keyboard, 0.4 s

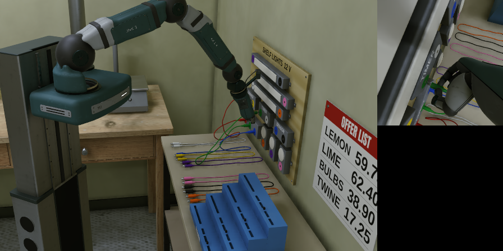R 274 663 1607, 36 58 74, 12 75 -65, 0, tips 17 34 107, 19 54 109, 7 45 63. Base. Camera 854, 1 41 91, 100 -2 0

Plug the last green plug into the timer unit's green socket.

> d7 w1
